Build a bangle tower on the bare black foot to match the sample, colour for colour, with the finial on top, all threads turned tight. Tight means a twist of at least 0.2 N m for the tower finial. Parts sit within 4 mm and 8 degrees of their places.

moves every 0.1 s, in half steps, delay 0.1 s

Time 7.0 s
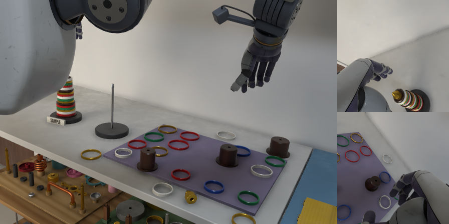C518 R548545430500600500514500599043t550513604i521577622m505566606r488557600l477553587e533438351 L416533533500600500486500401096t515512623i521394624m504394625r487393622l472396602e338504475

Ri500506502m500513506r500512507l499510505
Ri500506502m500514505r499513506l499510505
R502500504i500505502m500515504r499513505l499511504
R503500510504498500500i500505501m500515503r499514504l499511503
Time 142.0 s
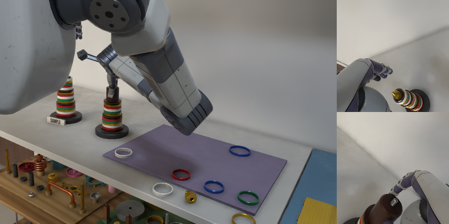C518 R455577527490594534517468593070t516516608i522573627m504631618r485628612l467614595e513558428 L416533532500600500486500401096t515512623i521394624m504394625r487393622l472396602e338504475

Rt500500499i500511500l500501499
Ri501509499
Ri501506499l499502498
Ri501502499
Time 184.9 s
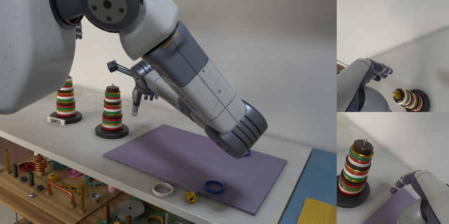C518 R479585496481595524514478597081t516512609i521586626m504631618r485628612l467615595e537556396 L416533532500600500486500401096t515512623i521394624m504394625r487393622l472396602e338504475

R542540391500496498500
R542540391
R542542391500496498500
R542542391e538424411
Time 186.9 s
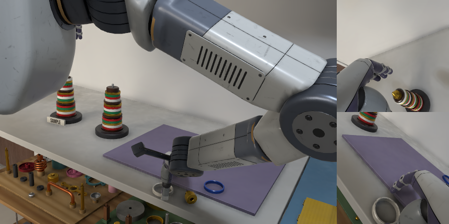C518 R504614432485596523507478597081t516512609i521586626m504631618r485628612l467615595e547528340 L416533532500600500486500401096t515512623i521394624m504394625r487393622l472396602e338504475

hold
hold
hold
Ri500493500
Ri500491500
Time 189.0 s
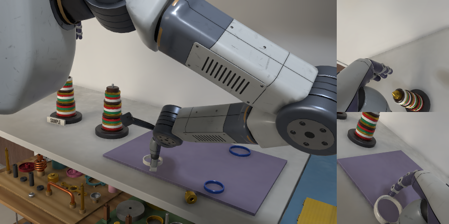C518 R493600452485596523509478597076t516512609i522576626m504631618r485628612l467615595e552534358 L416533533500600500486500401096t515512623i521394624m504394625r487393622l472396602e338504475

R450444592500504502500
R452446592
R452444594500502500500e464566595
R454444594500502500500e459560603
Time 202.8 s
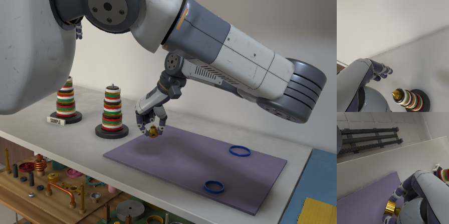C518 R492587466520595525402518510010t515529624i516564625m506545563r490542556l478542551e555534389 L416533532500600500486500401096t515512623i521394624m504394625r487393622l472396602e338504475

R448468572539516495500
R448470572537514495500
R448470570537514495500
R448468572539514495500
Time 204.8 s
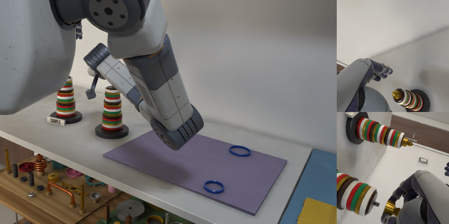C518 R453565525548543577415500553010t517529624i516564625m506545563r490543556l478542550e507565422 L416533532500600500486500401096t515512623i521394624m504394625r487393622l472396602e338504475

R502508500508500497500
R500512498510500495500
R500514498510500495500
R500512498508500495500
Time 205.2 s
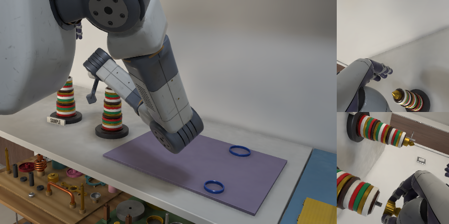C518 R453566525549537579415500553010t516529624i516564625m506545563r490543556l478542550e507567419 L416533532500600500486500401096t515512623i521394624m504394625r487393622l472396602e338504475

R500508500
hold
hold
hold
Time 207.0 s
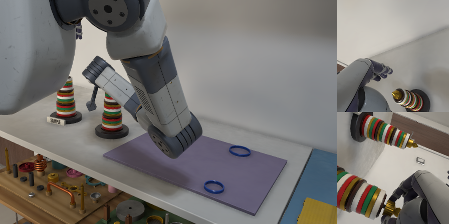C518 R453569525549535580415499553014t516526624i516567625m506545563r490543556l478542550e506568417 L416533532500600500486500401096t515512623i521394624m504394625r487393622l472396602e338504475

Rt499493500i499507500m500500506r500497503l501498505
Rt499496500i499504500m500500506r500499505l500499504
Rm500500506r500499503l501498504
Rm500499505r500500502l501499504
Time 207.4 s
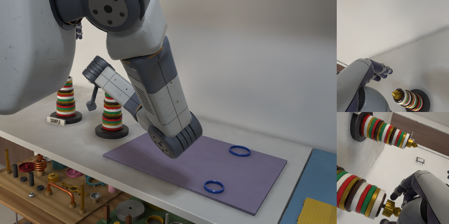C518 R453569525549535580415499553023t515520624i515573625m506544570r490541560l478540555e507568417 L416533532500600500486500401096t515512623i521394624m504394625r487393622l472396602e338504475

Rr500500502l501499504
Rm500500502r500500502
Rm500500502r500500502
Rm500500501r500500502l500500501
R498498498r500500502
R495488492r500500502
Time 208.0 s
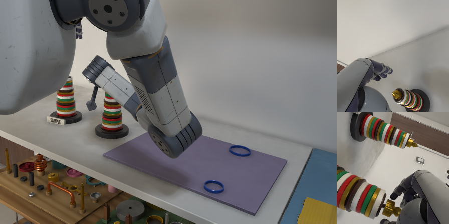C518 R453569525549535580415499553023t515520624i515573625m506543574r490541564l479539559e507568417 L416533532500600500486500401096t515512623i521394624m504394625r487393622l472396602e338504475

R489474485
R486462479
R484456475
R486462477
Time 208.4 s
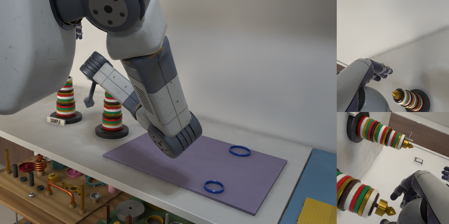C518 R452565522549535580415499553023t515520624i515573625m506543574r490541565l478539559e506568418 L416533532500600500486500401096t515512623i521394624m504394625r487393622l472396602e338504475

R491474483
R495488492
R498496498
hold
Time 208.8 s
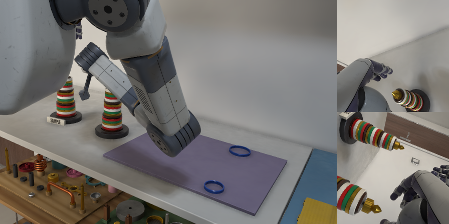C518 R449559518549535580415499553023t515520624i515573625m506543574r490541565l478539559e505568418 L416533532500600500486500401096t515512623i521394624m504394625r487393622l472396602e338504475

hold
Rt500499500i500502500m500500501
Rt500492501i501510501m499501511
Rt500481502i502520502m498512533
Rt500473499i505526499m499542546
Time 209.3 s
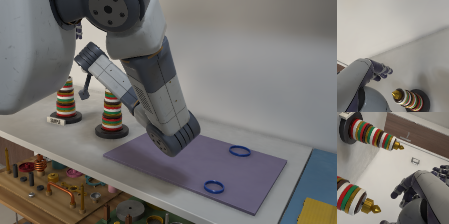C518 R449559519549535580415499553038t515511626i516585627m505544589r490541565l478539559e505568418 L416533532500600500486500401096t515512623i521394624m504394625r487393622l472396602e338504475

Rt500476497i507520497m499555537
Ri506511497m502548516
Ri504507498m502526502
Rm501511500
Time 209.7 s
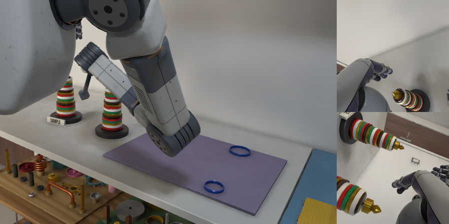C518 R449559519549535580415499553096t515488623i523603625m506602625r490541565l478539559e505568418 L416533532500600500486500401096t515512623i521394624m504394625r487393622l472396602e338504475

hold
Rm500501500
hold
Li498500500m500512501r500507501l500501500
Li496500500m500543488r500533498l502518507
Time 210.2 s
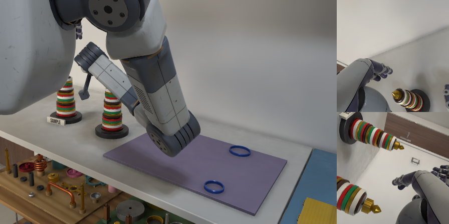C518 R449559519549535580415499553096t515488623i524606624m506606625r490541565l478539559e506568418 L416533532500600500486500401096t515512623i521394624m504394625r487393622l472396602e338504475

Li495500500m501558464r502561474l505549500
Lm502543455r502554453l507562474
Li498500500m502519466r504529453l505542454
Lm501504486
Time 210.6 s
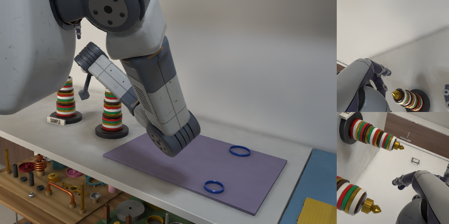C518 R449559519549535580415499553096t515488623i524606624m506606625r490541565l478539559e506568418 L416533532500600500486500401072t515512623i516396624m506455582r490459579l478461580e338504475

Lm500502493l501500481
Lm500500496r500500494l501500493
R502500500498498500500t500516502i500489501m500489500 L502508500500498498500t500490501i500510501m500500497
R502498502492492503500t500517502i500488501m500488500 L504522496499496490500t500488501i500511501
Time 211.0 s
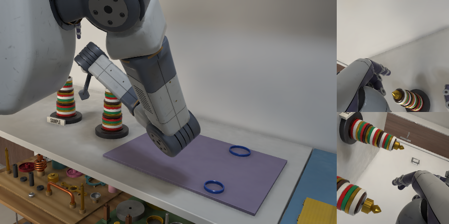C518 R449559518549535580415499552096t515491624i524603625m506603625r490541565l478539559e506567419 L416533532501600500486500401068t515510624i515398625m506456575r490460567l479461560e338504475

R504496504485486507500t500514501i500487500m500488500 L509544493500494482500t500493501i500508501
R505494507479480508500t500510500i500489500m500488500 L511566491500492474500t500498500
R507494507475478510500t500510500i500488500m500488500 L513582489501490468500t500498500i500502500
R509494507471476512500t500512500i500488500m500488500 L515588489499488464500e468566471
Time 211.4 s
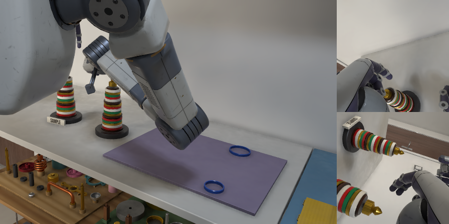C518 R450559519540545580410501544065t515507625i524587625m506588625r490541565l479539559e510564421 L418543531513599500490501400056t515502624i515405626m506456575r490460566l479461560e336510473

R509494507471474512500t500510500i500488500m500488500 L517590487499488462500e471566467
R507494507471474512500t500508500i500495500m500493500 L517590487499488464500e475566466
R507494509469474509500t500502500i500495500m500495500 L517592485501488464500e479570462
R507496509467474507500i500498500m500499500 L515592487501486464500
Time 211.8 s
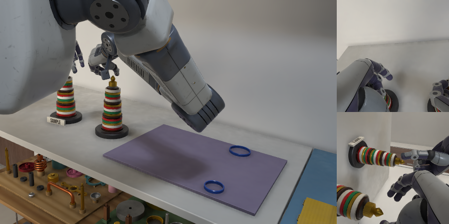C518 R451559520522562575404501528041t515519625i524575626m506576625r490541565l479539559e519555427 L423560529537593502499502400053t515500624i516407625m506456575r490460566l479461560e330523467

R507496509467474507500t501509498i499493499m500494499r500500499l500500499 L515592487499486464500
R505496508469474507500t500504499i500498500m500498500r500499500l501500500 L517592487499488464500
R507494509469476505500t500500499i500501500 L519594488501488466500
R507494509470476503500t499496500r500500501l500500501 L521602484501490468500
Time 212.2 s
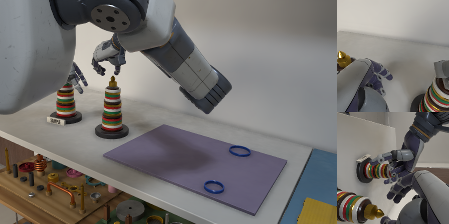C518 R452558522506579561400501509033t515523624i523571625m506572625r490540565l479539559e523544435 L427580526560580506509501400053t515500624i515407625m506456575r490460566l479461560e329542457

R505496508468474501500 L523602484500492476500e522570456
R505496510468474499500t500499501 L525596484501494484500e529558464
R503496512468474499500 L523578490
R505496512468476497500 L517560491500498498500
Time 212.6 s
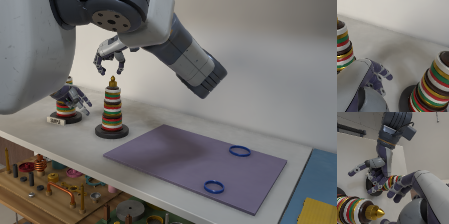C518 R453558523498589546400501493037t515520624i524573625m506572625r490540566l478539560e521538440 L432596524569572509513500401053t515500624i515407625m506456575r490460566l479461560e332551451

R503498510470476495500 L510534495
R503496510470476493500 L502516496
R503496510470474493500 L500504498
R503496510471474491500
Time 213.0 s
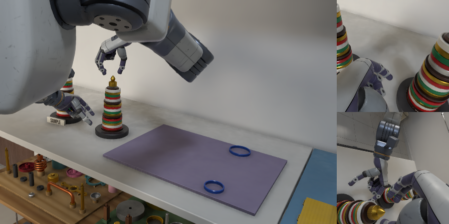C518 R453557524494597523403501474037t515521625i524573625m506572625r490540566l478539560e510528452 L434603523569572510514500401053t515500624i515407625m506456575r490460566l479461560e336556448

R503498510471476489500
R501498510473478490500
R501498508479482492500
R501498506484486495500
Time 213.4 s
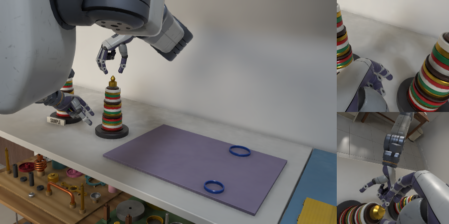C518 R454557526498600505409500459037t515521625i524573625m506572625r490540566l478539560e496517460 L433603523569572510514500401053t515500624i515407625m506456575r490460566l479461560e336556448

R502500502490492495500
hold
hold
hold
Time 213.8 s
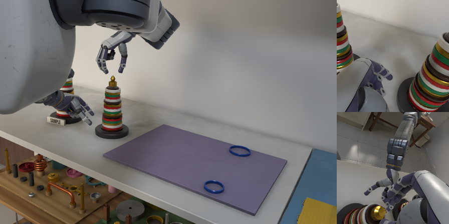C518 R454557526500600500410500456037t515521625i524573625m506572625r490540566l478539560e491513462 L433603523569572510514500401053t515500624i515407625m506456575r490460566l479461560e336556448

hold
hold
L498500502
hold
hold
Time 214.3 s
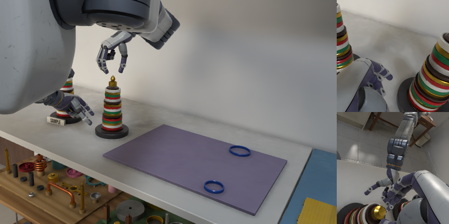C518 R454557526500600500410500456037t515521625i524573625m506572625r490540566l478539560e491513462 L433603523569572510514500401053t515500624i515407625m506456575r490460566l479461560e336556448

hold
R500514500 L520506502
R500528500 L540514503
R500542500 L562522507
R502544502 L566526508
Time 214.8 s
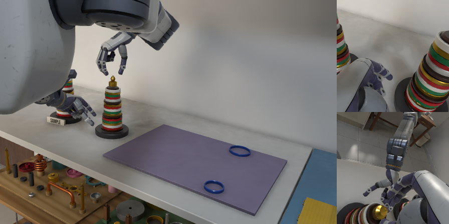C518 R454560526500600500410500456037t515521625i524573625m506572625r490540566l478539560e490514462 L437604523569572509514500401053t515500624i515407625m506456575r490460566l479461560e339557449

R502540500 L554526507
R500532500 L532526503
R498518500 L512518501
R496508500
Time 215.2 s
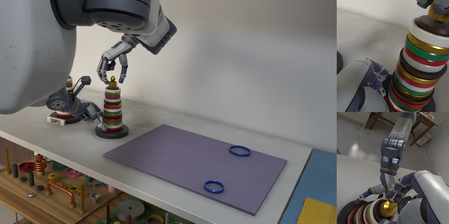C518 R454568526500600500410500456037t515521625i524573625m506572625r490540566l478539560e488517461 L447610525569572509514500401053t515500624i515407625m506456575r490460566l479461560e350561449

hold
hold
R502500500
hold
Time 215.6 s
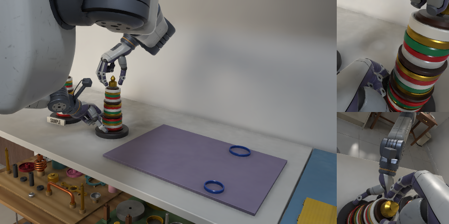C518 R454568526500600500410500456037t515521625i524573625m506572625r490540566l478539560e488517461 L447610525569572510514500401053t515500624i515407625m506456575r490460566l479461560e351561449

hold
L500506500
L500512500
L500516500
L502518498
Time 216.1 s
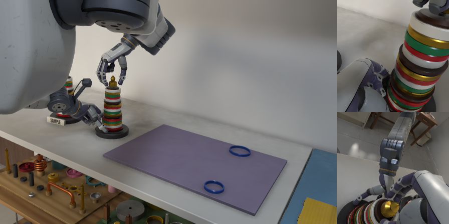C518 R454568526500600500410500456037t515521625i524573625m506572625r490540566l478539560e488517461 L447610525569572510514500401054t517501624i516407625m506456575r490460566l479461560e351561449

L502518498500500500500t498499500i499499500
Lt496499500i498499500
Lt496499500
Lt495499500
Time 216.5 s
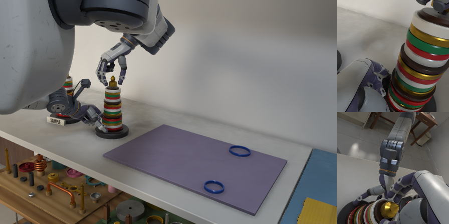C518 R454568525500600501410500456037t515521625i524573625m506572625r490540566l478539560e488517461 L447610525570571510513500401054t517500624i516407625m506456575r490460566l479461560e351561449

Li498499500
Rt500506500i500490500m500495500 L504520500t495498500
L504522500t494498500i497499500
Rt500506500i500495500m500495500 L504524498
Rt500505500i500498500m500495500 Lt494498500
Rt500504499i500498500m500499500l501500499 Lt494498500
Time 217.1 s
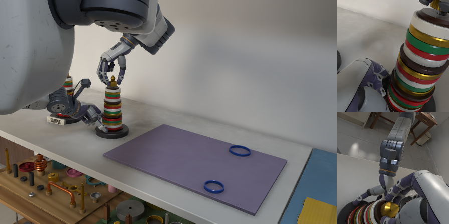C518 R454568525500600501410500456025t515526625i524565625m506567625r490540566l478539560e488517461 L447610525570571510513501401054t517500624i515407626m506456575r490460566l479461560e351561449

Rt501508498i500496499m500498499r500500498l501500498 Lt493498500
Rt501512496i499494498m500497498r500500497l501500497
Rt501509498i499496499m500498499r500500497
R500502504498512500500t501510497m500498499r500500497l501500497
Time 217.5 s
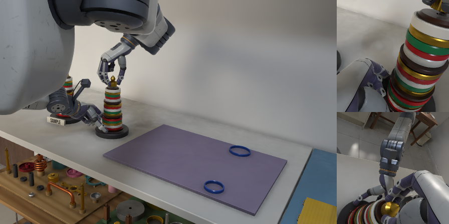C518 R454568525500600501410500456020t515528624i524562625m506565625r490540564l479539558e488517461 L447610525570571510513500401054t516500624i515407626m506456575r490460566l479461560e351561449

R500502504498534500500t501511497i499496499m500497499r500500497 Lt492498500
R502502504500562500500t501512496i499495498r500500497l500500498e590558464
R502502504500586502500r500500497l500500498
R502502504500590502500t501514496i499493498m500495498l500500498 Lt497498500i500499500m500500499
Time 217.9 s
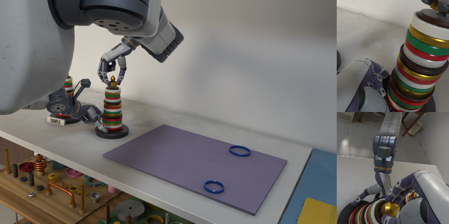C518 R454568525501600500401501483019t515529624i523562625m506565624r490540560l479539555e502526455 L447610525570571510513500401054t516500625i515407626m506456575r490460566l479461560e351561449

R500500504500570502500t501513497r500501497l500501498 Lt498499500r500499499l500499499
R500500504500550502500t502513497l500501498 Lt499499500m500500498
R502502504500540502500 L502524500i499500500r500500499
R502502504500538500500
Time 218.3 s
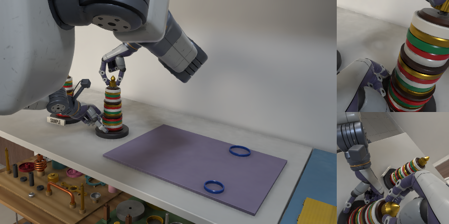C518 R454568525500600500404500527019t514529624i523561625m506564624r490541557l479540552e511533449 L447610525570571510513500401054t518500625i516407626m506456573r490460565l479460559e351561449

R502502504500538500500r499501499l500501499
R502502504500550500500e528508480
R502502504500574500500 L504524498
R502502504500596500500t503514496r500502499l500501500
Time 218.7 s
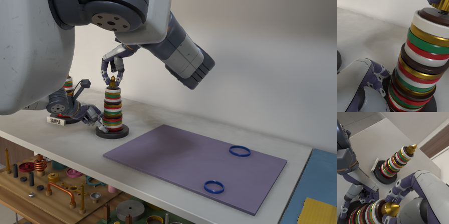C518 R454568525500600500417500555019t514529624i523562625m506565624r490542556l478541551e517535445 L447610525570571510513501401054t518500625i517408626m506456573r490460565l479460559e351561448

R502502504500608500500
R502502504500612500500
R502502504500614500500
R502502504500614500500
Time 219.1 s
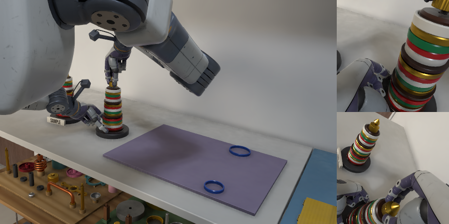C518 R454568525500600500474500596019t514530624i523562625m506565625r490543556l478542551e514540443 L447610525570571510513501401054t519500625i517407626m506456573r490460565l479460559e351561448

R502502502498614500500
R502502502498608500500t503512497m500493498
R502502502498588498500
R502502502498562498500
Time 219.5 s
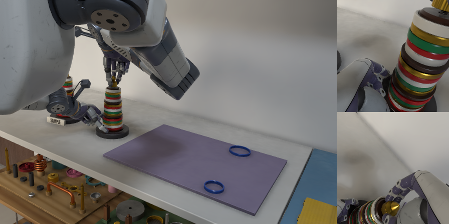C518 R454568526499600501545500589019t515530624i524563625m506566625r490543556l478542551e500543448 L447610525570571510513501401054t519500625i517408626m506456573r490460565l479460559e351561448

R502502500498532498500 L504524498
R502502500
Rt502510498
Rm499494498
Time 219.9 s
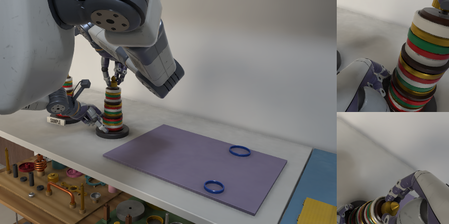C518 R454568526500600501562499578019t516530624i524563625m507565625r490543556l478542551e496542449 L447610525570571510513501401054t519500625i517408626m506456573r490460565l479460559e351561448

Rt501508498i499493498m499495498
R502504502498498500500t501503499i500497499m500498499
R502506502498494500500t500499500i500501500m501501500
R502506502496478500500t500497500i500503500m501503500
R502506502496456500500t500496500i500505500m500505500
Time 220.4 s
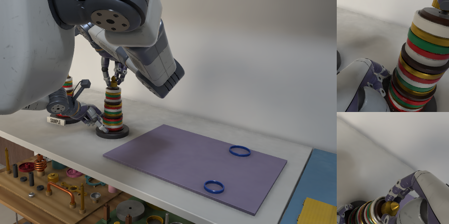C518 R454568526500600501561499579021t516529624i524564625m506566625r490543556l478542551e496542449 L447610525570571510513501401054t519500625i517408626m506456573r490460565l479460559e351561448

R504506504498428500500m500503500e566496482
R504504504500404500500i500503500m500501500 L502526500
R506502505500390502500t500498500r500499502l500500503
R504502502498386502500r500498506l501498505
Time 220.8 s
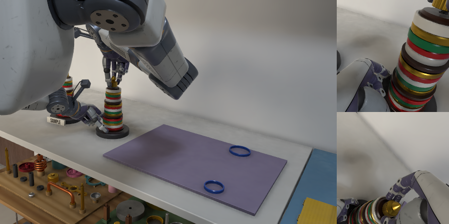C518 R454569525501600500513500599029t515525624i524569626m507570625r490543556l478542551e510541444 L447611525570571510513501401054t519500625i517407626m506456573r490460565l479460559e351562449

R504502504498388502500r500498504l501497504
R501502506500388502500r500498506l501498504
R503504506500388502500r500499505l500499504
R503502506500392502500l500500503
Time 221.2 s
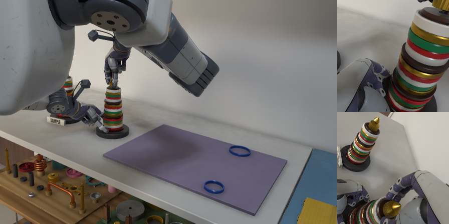C518 R454569525501600500449501586030t515524624i524570626m507570625r490541561l479539556e517538443 L447611525570571510513501401054t519500625i517407626m506456573r490460565l479460559e351562449

R503502506498392502500r500500502
R501502508498388504500r500500501
R501502508498390504500
R499502506500394502500
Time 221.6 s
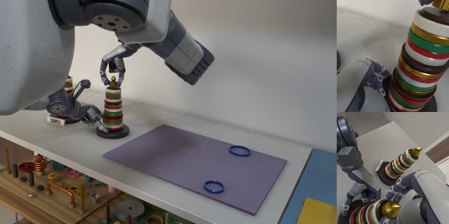C518 R454569525501600500404501529030t515524624i524570626m507570625r490540565l478539559e512532449 L447611525570571510513501401054t519500625i517407626m506456573r490460565l479460559e351562448

R502502504500404500500
R502504504500422500500
R502502504500448500500t499500500
hold
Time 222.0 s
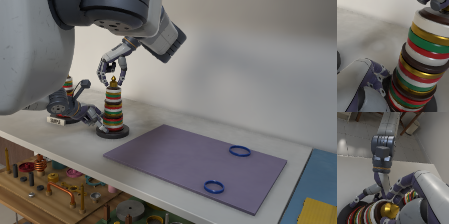C518 R454568525499600500408499462031t516523624i524570626m507570625r490540566l478539559e490518461 L447611525570571510513501401054t519500625i517408626m506456573r490460565l479460559e351562448

R504504504500492498500
Rt499502500
L502524498
R501504506t500501500i500494500m500495500
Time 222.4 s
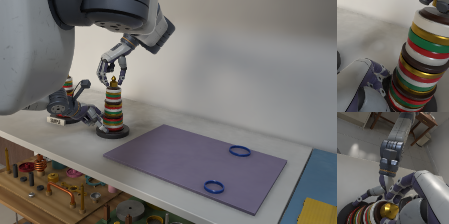C518 R454568525500600501410500456031t515523625i524570626m507570625r490540566l478539559e488517461 L447611525570571510513501401054t520500625i517407626m506456573r490460565l479460559e351562448

L502526498
Rm500495500
Rt501504499i500499499m500500499
Rt501509498i499498499m499499499r500500499l501500499
